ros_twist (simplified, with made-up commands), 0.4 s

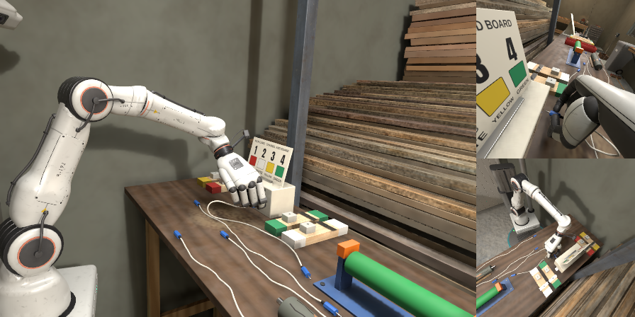R 675 124 35, 33 5 -94, 14 -99 0, 0, tips 23 51 155, 26 78 158, 9 64 89, -14 61 80, -31 59 72. Base. Camera 266 -809 443, 33 91 -24, 94 -33 5

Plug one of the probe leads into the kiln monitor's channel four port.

twist: {linear: {x: 0.014, y: 0.003, z: 0.002}, angular: {x: -0.01, y: 0.05, z: 0.04}}
gripper: {position: 0.001}
thumb: {thumb_x: 0.000, thumb_y: 0.000, thumb_z: 0.000}
index: {index_x: 0.000, index_y: 0.000, index_z: 0.000}
middle: {middle_x: 0.000, middle_y: 0.000, middle_z: 0.000}
ring: {ring_x: 0.000, ring_y: 0.000, ring_z: 0.000}
little: {little_x: 0.000, little_y: 0.000, little_z: 0.000}
cmd_vel: {linear: {x: 0.000, y: 0.000}, angular: {z: 0.000}}
